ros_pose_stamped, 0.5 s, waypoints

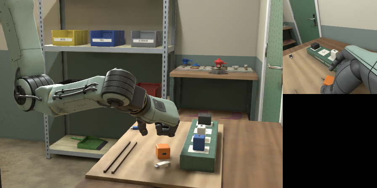R 531 -25 903, -19 61 -77, 93 37 6, 30, tips 19 22 149, 19 91 150, 8 52 89, -13 48 79. Base. Camera 641 -974 1201, -16 97 -20, 99 16 1
pose: {position: {x: 0.5315, y: -0.0246, z: 0.9026}, orientation: {x: -0.522, y: -0.784, z: -0.213, w: 0.261}}
gripper: {position: 0.0301}
thumb: {thumb_x: 0.0193, thumb_y: 0.0222, thumb_z: 0.1486}
index: {index_x: 0.0195, index_y: 0.0905, index_z: 0.1501}
middle: {middle_x: 0.0077, middle_y: 0.0524, middle_z: 0.0893}
ring: {ring_x: -0.0133, ring_y: 0.0485, ring_z: 0.0792}
base: {forward: 0.0000, left: 0.0000, turn_left: 0.000}

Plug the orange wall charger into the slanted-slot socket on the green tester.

pose: {position: {x: 0.5201, y: -0.0228, z: 0.8795}, orientation: {x: -0.554, y: -0.740, z: -0.230, w: 0.306}}
gripper: {position: 0.0299}
thumb: {thumb_x: 0.0189, thumb_y: 0.0224, thumb_z: 0.1488}
index: {index_x: 0.0194, index_y: 0.0903, index_z: 0.1500}
middle: {middle_x: 0.0077, middle_y: 0.0525, middle_z: 0.0900}
ring: {ring_x: -0.0133, ring_y: 0.0480, ring_z: 0.0792}
base: {forward: -0.0001, left: 0.0000, turn_left: 0.000}
